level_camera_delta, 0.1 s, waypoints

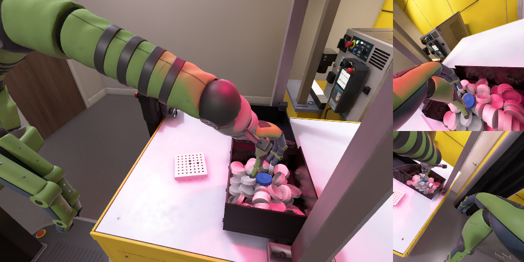R -214 190 129, 0 100 0, 98 0 -21, 118, tips 15 -28 141, 23 110 144, 6 110 144. L 155 368 342, 12 99 3, -83 11 -54, 51, tips 15 -7 146, 23 -74 144, 6 -74 144. Camera 468, -2 59 81, 100 4 0

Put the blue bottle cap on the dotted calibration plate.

R500500501500500500500 L506519497499501500501t500500500i500500500m500500499
